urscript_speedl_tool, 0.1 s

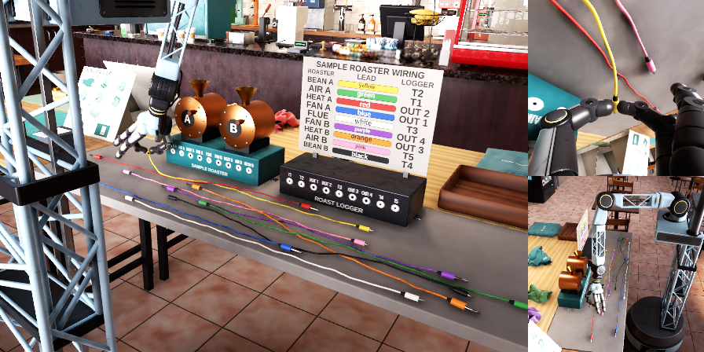R -396 523 1561, -31 89 32, -92 -20 -34, 4, tips 0 -16 158, 30 98 175, 0 12 161, -30 106 172. Base. Camera 586, 1 36 93, 100 -3 0

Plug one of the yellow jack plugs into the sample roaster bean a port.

speedl(in_tool([0.019, -0.029, -0.035, -0.01, -0.26, 0.99]), a=5)
rq_move(255)
set_thumb([0.000, 0.000, 0.000])
set_index([0.000, 0.000, 0.000])
set_middle([0.000, 0.000, 0.000])
set_ring([0.000, 0.000, 0.000])
set_base([0.000, 0.000, 0.00])
